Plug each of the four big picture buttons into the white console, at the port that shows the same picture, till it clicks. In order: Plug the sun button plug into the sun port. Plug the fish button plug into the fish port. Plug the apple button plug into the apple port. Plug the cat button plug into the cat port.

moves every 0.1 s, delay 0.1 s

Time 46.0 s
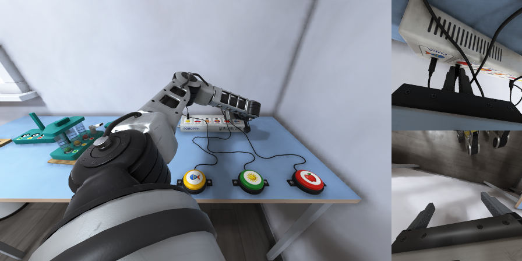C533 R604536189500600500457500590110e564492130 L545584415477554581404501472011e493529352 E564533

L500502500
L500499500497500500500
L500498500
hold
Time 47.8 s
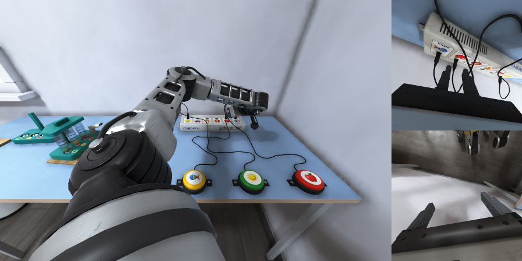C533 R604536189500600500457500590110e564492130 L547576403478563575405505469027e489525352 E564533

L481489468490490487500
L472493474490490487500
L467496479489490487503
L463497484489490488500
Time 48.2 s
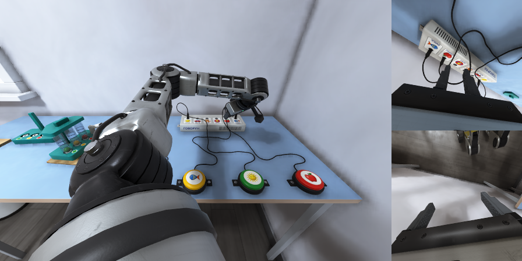C533 R604536189500600500457500590110e564492130 L539571390482576562413516454031e477525352 E564533

L462498488489490488500
L461499491489490487500
L460500493490491487503
L460500494490491488500
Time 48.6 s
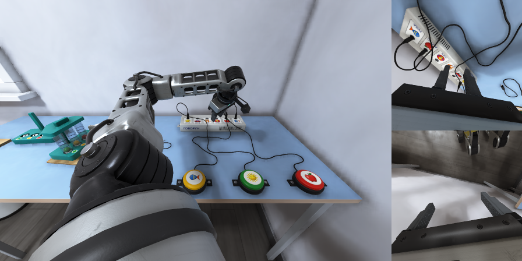C533 R604536189500600500457500590110e564492130 L523570384490588547424523439034e458531350 E564533

L461500495490490488500
L461501496490490488500e467528480
L460502497490491488503e470530478
L461504497489491488500
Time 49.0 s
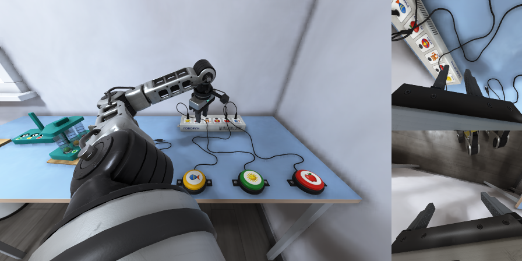C533 R604536189500600500457500590110e564492130 L506570382501594533438527426037e441542342 E564533

L461504497489490488500e473519475
L460504497490490488500e474512474
L460504498490491488500e473507472
L461506498490491487500e475502472
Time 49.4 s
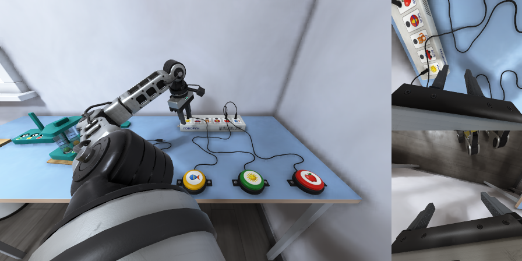C533 R604536189500600500457500590110e564492130 L490572380516597519454524415040e429551332 E564533

L461507498490490487503e477499472
L461508498490490488500e479496473
L461508498490491488500e483497476
L462509498490491488500e489505480
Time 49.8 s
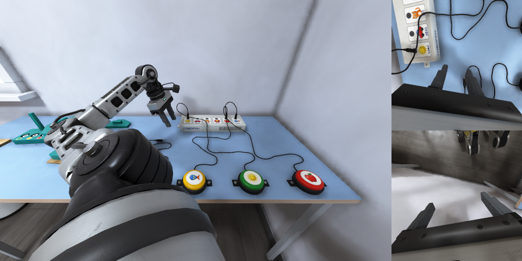C533 R604536189500600500457500590110e564492130 L473575380532594508471518406043e419551320 E564533

L464511498490491488500
L470511498490491488500e494504487
L477510499491491488500e494498490
L484507499493493491500
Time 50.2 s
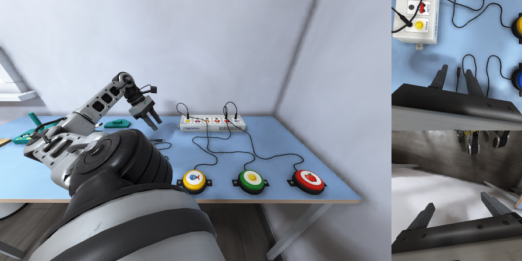C533 R604536189500600500457500590110e564492130 L458579379549587499486507401043e415553312 E564533

L490504500495495494500
hold
L499501500
hold
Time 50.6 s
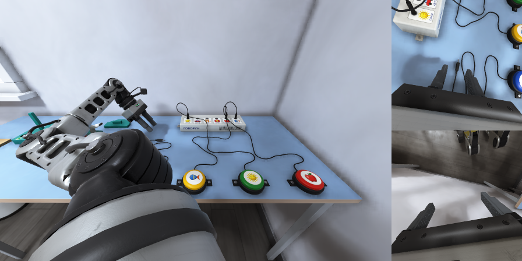C533 R604536189500600500457500590110e564492130 L453580379557582497494500400043e414553311 E564533

hold
L502503499499500500489
L504508498499500500479
L508516497
L509522497500500500494
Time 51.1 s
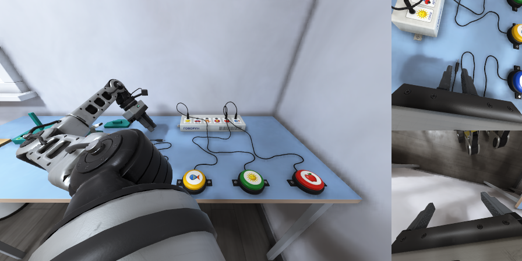C533 R604536189500600500457500590110e564492130 L454582378557582496494500400022e414553310 E564533

L509524497
L507523498
L505520498e502510496
L502516499
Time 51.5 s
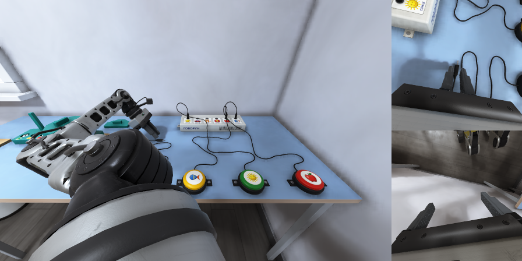C533 R604536189500600500457500590110e564492130 L457592377557582496494499400016e415556309 E564533

L501511499
L500506500
hold
hold
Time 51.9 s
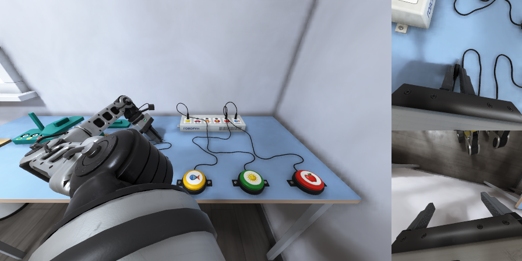C533 R604536189500600500457500590110e564492130 L458597377557582496494500400016e415559308 E564533

L500501500500500500484
hold
hold
hold
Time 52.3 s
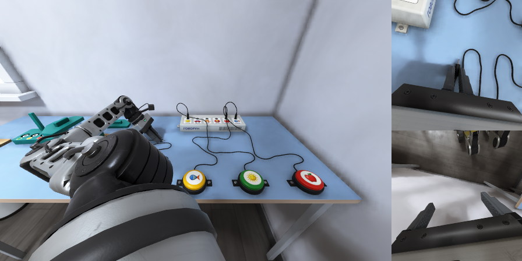C533 R604536189500600500457500590110e564492130 L458597377557582496494500400011e415559308 E564533

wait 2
L501497500501500501500
L501491500502501502500
L503482500504504504500
L505475500507507507500
L510472502510510509500e499488506
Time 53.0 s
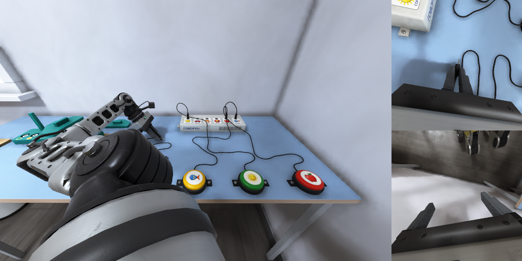C533 R604536189500600500457500590110e564492130 L458593377555584498492503400011e415557308 E564533

L514473502511511510500e501489509
L518476503511511511500e502489511
L521478504512511511500
L524481506512511511500
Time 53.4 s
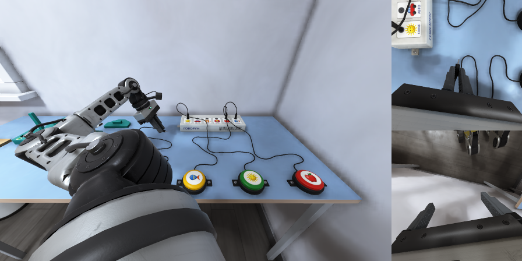C533 R604536189500600500457500590110e564492130 L464582378542591504475516404011e415552311 E564533

L526484506511511511500
L527487507511511511500
L528489508512511510500e511491519
L529491508512511510500e513493520
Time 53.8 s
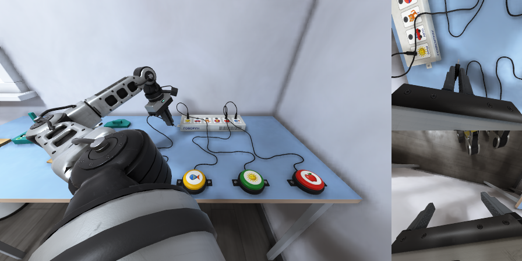C533 R604535189500600500457500590110e564492130 L475574380528595514457526414011e417546319 E564533

L529492508512511511500
L529494509512511511500
L529495510512511511500
L529496511511511511500
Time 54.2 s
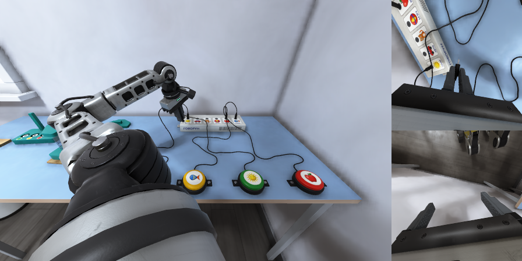C533 R604536189500600500457500590110e564492130 L487571384516595528439532427011e423542327 E564533

L529497512511511511500
L528497513512511511500
L527497514512511510500
L527498516512511510500
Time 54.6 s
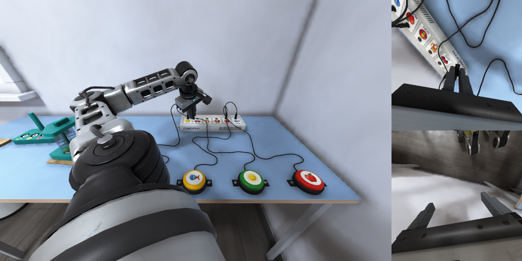C533 R604536189500600500457500590110e564492130 L499570389506591542423531444011e432537336 E564533

L525499519512511511500
L523500521512511511500
L521500523512511511500
L519502525512511511500
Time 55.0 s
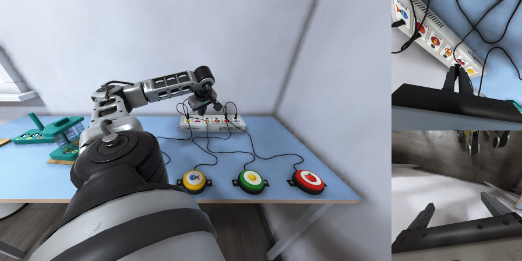C533 R604536189500600500457500590110e564492130 L510569397501583556411526463011e442535343 E564533

L516504526512511511500
L511508527512511511500
L507511526512511511500
L504513521511511510500
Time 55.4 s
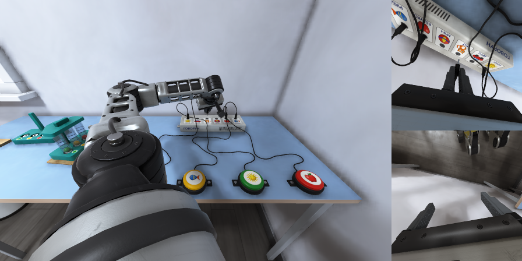C533 R604536189500600500457500590110e564492130 L517571408498571570403515482011e450535347 E564533

L501514514511511510500
L500511508509509508500
L500508503506506505500
hold
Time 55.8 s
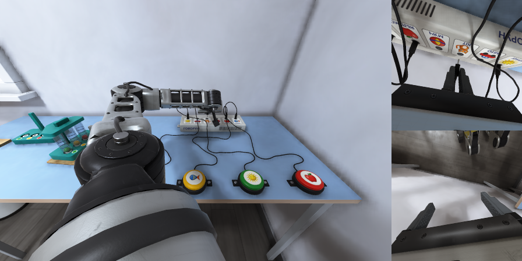C533 R604536189500600500457500590110e564492130 L518577414500559581400502498011e450536347 E564533

L499501500501500501500
hold
hold
L500503500
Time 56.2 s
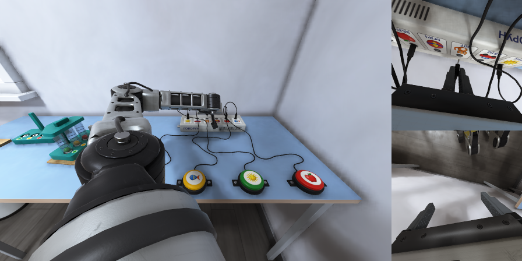C533 R604536189500600500457500590110e564492130 L518578415500557582400500500011e450536347 E564533

L500506500
L500507500
L500507500
L500507500
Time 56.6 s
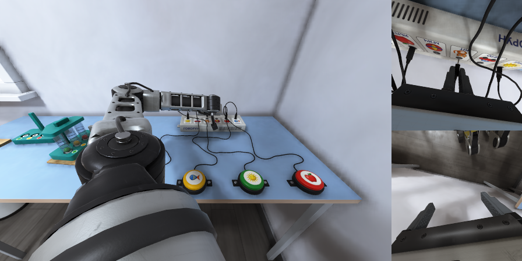C533 R604536189500600500457500590110e564492130 L518580415500557582400500500011e450536347 E564533

L500506500
L500505500
hold
hold
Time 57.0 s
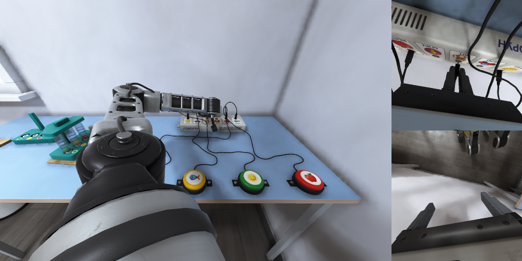C533 R604536189500600500457500590110e564492130 L518582415500557582400500500011e451536348 E564533

hold
L500505500
L500509500
L500512500
L500514501
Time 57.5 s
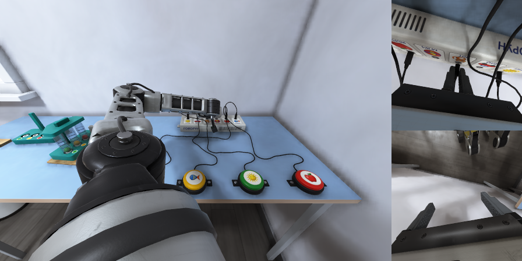C533 R604536189500600500457500590110e564492130 L518583415500556583400500500011e451536348 E564533

L500514501
L500515500
hold
hold
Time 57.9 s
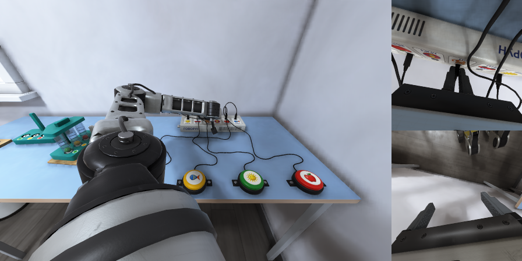C533 R604536189500600500457500590110e564493130 L518584415501555584400501500011e451537348 E564533

L500511500
L500506500
L500502500
L500498500
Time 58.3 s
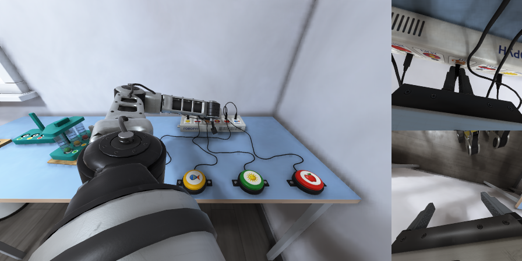C533 R604536189500600500457500590110e564493130 L518584415500555583400501500011e451536348 E564533

L500497500
hold
hold
L500499500
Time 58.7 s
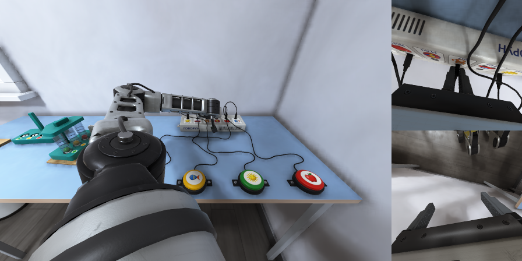C533 R604536189500600500457500590110e564492129 L518583415500558582400500500011e451536347 E564533

hold
hold
hold
L500499499500500500513
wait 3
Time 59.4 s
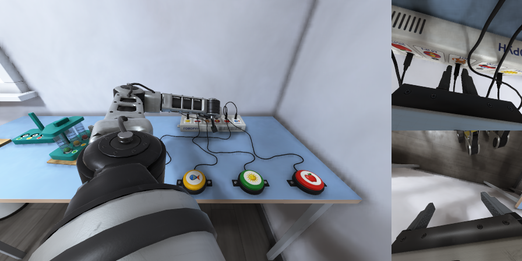C533 R604536189500600500457500590110e564492130 L518583415500558582400500500024e451536348 E564533

L500500498500500500506
L500495494
L499488487500500500506
L499480478
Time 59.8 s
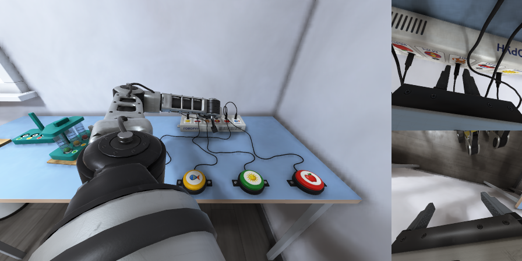C533 R604536189500600500457500590110e564492130 L518582413501558582400500500030e451536347 E564533

L500473472500500500506
L501469470
L500467470500500501506
L500465472
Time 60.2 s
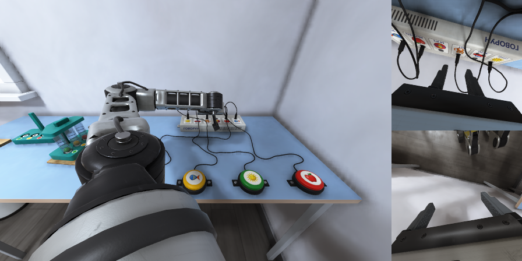C533 R604536189500600500457500590110e564492130 L518572403501558582400501501042e447535346 E564533

L500465474500500500506
L500467478
L500473483500500500506
L500482489
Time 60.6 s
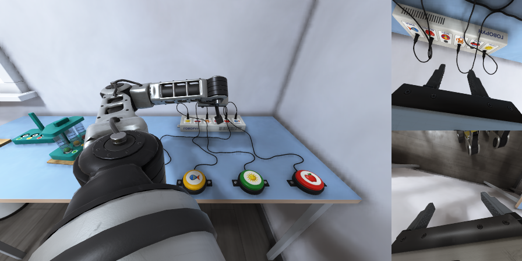C533 R604536189500600500457500590110e564492130 L518557391501557582400500501054e446534345 E564533

L500490494
hold
L500499499
L500500500
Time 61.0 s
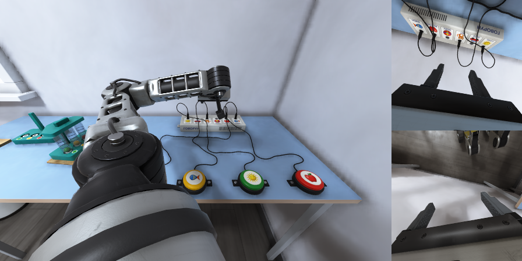C533 R604536189500600500457500590110e564492130 L518552388501557582400500501060e447534346 E564533

hold
hold
hold
hold
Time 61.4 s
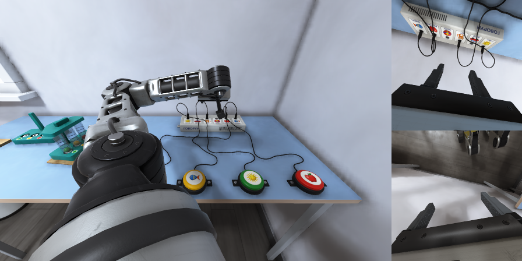C533 R604536189500600500457500590110e564492130 L518552388501557582400500501060e447534346 E564533

hold
hold
hold
hold
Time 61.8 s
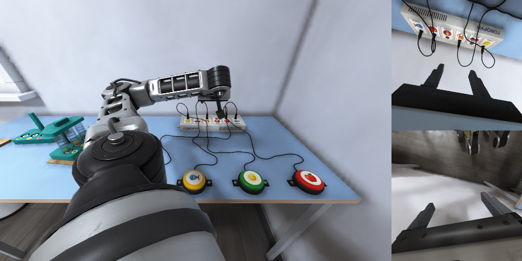C533 R604536189500600500457500590110e564492130 L518552388501557582400500501060e447534346 E564533

done
